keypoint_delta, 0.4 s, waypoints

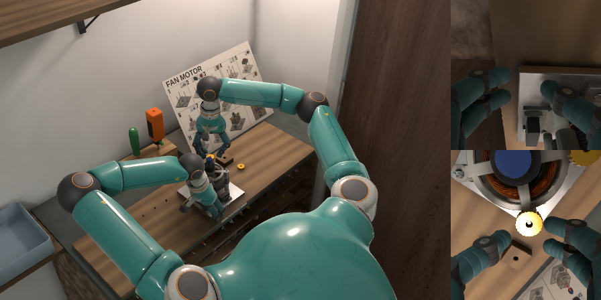R -50 912 1085, 1 100 0, -99 1 14, 30, tips 0 -23 146, 12 25 147, -12 24 147. L -53 1003 922, 19 96 22, -70 -3 71, 27, tips 0 22 145, 12 -21 146, -12 -22 146. Base. Camera 1046, -1 64 77, 100 1 0

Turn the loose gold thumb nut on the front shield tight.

R488501465496499502504499501t500500500i500496499m500498500 L498512501499502496506499489t500505502i500501500m500500500 B500500500
